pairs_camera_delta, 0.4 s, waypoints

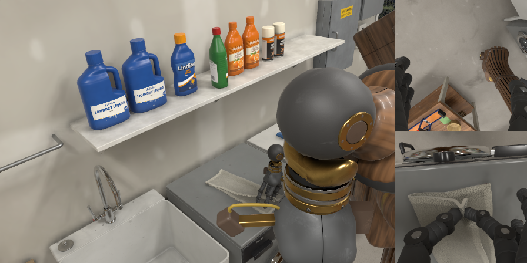R 348 299 1546, 4 89 45, -77 31 -55, 1, tips 0 -8 145, 23 79 145, 0 10 147, -23 77 145. L 127 186 393, 10 86 50, 10 -50 86, 126, tips 0 76 145, 23 -74 147, 0 -74 147, -23 -74 147. Camera 1129, -10 -86 -50

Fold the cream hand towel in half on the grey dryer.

R: position x=+0 y=-13 z=+2 rotation rx=-0.1 ry=-0.4 rz=-0.3 grip=-1 thumb thumb_x=+0 thumb_y=+18 thumb_z=-9 index index_x=+0 index_y=-2 index_z=+1 middle middle_x=+0 middle_y=-27 middle_z=-15 ring ring_x=+0 ring_y=+0 ring_z=+0 | L: position x=+0 y=+0 z=+0
